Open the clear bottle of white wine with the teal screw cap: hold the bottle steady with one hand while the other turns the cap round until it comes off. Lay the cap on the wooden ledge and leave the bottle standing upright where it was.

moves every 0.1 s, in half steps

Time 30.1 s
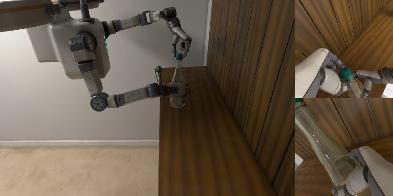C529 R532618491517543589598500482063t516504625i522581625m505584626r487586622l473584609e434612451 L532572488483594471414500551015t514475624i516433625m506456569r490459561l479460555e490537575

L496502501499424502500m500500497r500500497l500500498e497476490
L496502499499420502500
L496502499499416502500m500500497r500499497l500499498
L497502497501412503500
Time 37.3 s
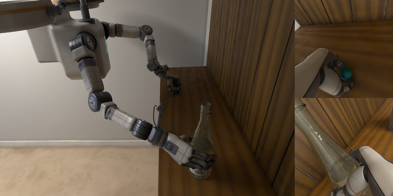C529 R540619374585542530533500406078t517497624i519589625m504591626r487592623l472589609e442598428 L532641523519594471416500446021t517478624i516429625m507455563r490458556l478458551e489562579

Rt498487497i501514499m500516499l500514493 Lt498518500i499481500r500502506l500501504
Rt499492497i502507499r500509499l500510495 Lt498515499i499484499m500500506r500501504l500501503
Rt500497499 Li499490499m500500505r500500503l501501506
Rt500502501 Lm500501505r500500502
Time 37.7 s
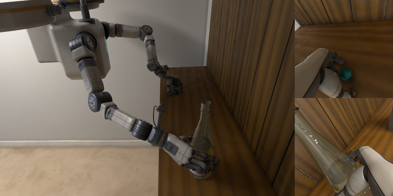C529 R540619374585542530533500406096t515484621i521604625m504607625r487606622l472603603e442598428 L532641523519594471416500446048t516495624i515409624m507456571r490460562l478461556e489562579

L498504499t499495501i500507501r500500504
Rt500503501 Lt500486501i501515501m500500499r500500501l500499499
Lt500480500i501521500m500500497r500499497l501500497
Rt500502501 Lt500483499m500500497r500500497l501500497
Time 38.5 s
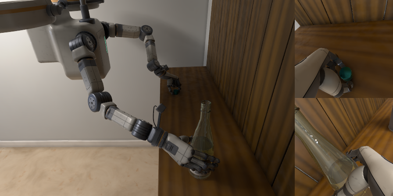C529 R540619374585542530534500406096t515487623i521606624m504607625r487607622l472604602e441598428 L532641523519594471416500446022t516479624i516427625m507456568r490460559l479461554e489562579

Rt501502501 Lt499507501i499493501m500499498l500499499
Lt499507500i499493500m500499500r500499501l500499500
R497500497 L499500502t499506500m500500502r499500502l500500502
R487500493 L499490504t499505500i500495500m500501503r499500503
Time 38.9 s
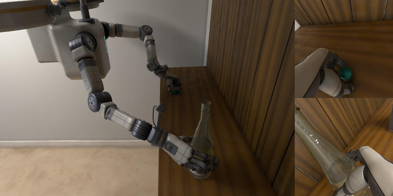C529 R539619374585542530534500406096t516487623i521606624m504607625r487607622l472604602e441598428 L532641523519594471416500446032t516485624i515421625m507456567r490459560l479460554e489562579

R471498487t500503501 L497472508m500501503l500500502
R451496483 L492454510t500504500i500496500m500500506r500501505l500501504
R438492478t500501500 L487442519t500503500r500501505l500501504e496458528
R434486476t499499500 L484434526r500501503e492454535
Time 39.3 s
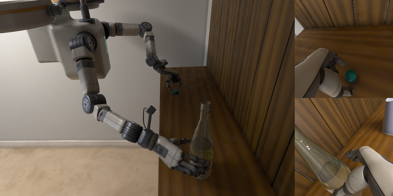C529 R530618370585542530533500406096t516490624i521606624m504607625r487607622l472604602e434599427 L530632525519594471416500446038t515490624i515416625m507456573r490460565l478461558e488556584

R435480479 L480436533r500500501e486454546
R439474480t500499500 L476442536e481462546
R444468480e477498494 L480452533e481468542
R451466482e464494489 L486466522
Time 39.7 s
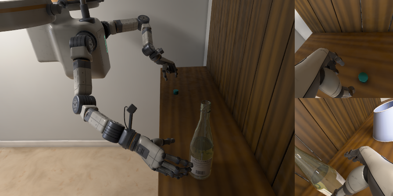C529 R516612365585542530533500406096t515488623i521606624m504607625r487607622l472604602e424599425 L525619533519594471416500446039t515491624i515416625m507456574r490460566l478461559e484547593

R465474490t500499500 L492484512
R479480493
R491488497
hold
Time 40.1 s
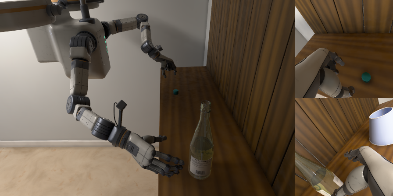C529 R511608363585542530533500406096t515487623i521606624m504607625r487607622l472604602e419598423 L524617534519594471416500446040t515491624i515416625m507456574r490460566l478461559e483546595

hold
hold
L500500500
R500500500
L499498502
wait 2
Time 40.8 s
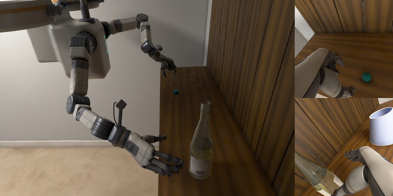C529 R511608363585542530533500406096t515488623i521606624m504607625r487607622l472604602e419598423 L524617534518594471416500446040t515491624i515416625m507456574r490460566l478461559e483546596

hold
hold
hold
hold
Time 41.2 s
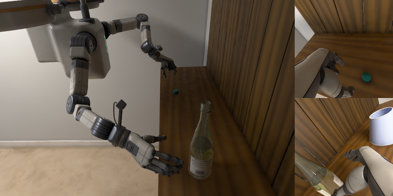C529 R511608363585542530533500406096t515488623i521606624m504607625r487607622l472604602e419598423 L524617534518594471416500446040t515491624i515416625m507456574r490460566l478461559e483546596

hold
hold
hold
hold
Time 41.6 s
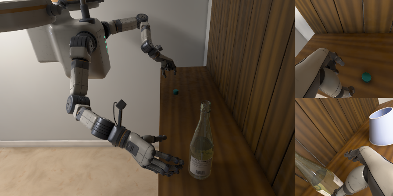C529 R511608363585542530533500406096t515488623i521606624m504607625r487607622l472604602e419598423 L524617534518594471416500446040t515491624i515416625m507456574r490460566l478461559e483546596

done
